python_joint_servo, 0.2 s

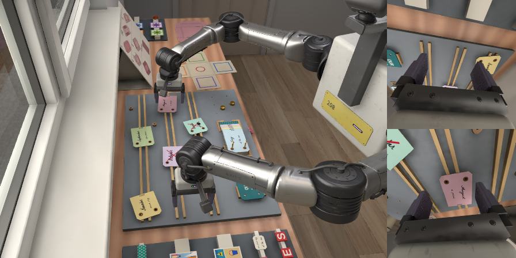R joints 80 68 -85 94 -94 85 -44, 511 -461 82, 0 0 -100, 93 -36 0, 88. L joints 96 13 -105 70 100 -79 -50, 620 42 115, 0 -1 -100, 97 -26 0, 88. Torso joints 294. Base. Camera 862 577 894, -30 -68 -66, -92 38 3
right.servo_j([1.388, 1.192, -1.488, 1.633, -1.643, 1.489, -0.764])
right.gripper.move(0.088)
left.servo_j([1.675, 0.227, -1.834, 1.219, 1.752, -1.377, -0.873])
left.gripper.move(0.088)
torso.move(0.294)
base.move(0.000, 0.000, 0.000)

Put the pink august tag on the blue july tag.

right.servo_j([1.362, 1.180, -1.493, 1.574, -1.656, 1.451, -0.804])
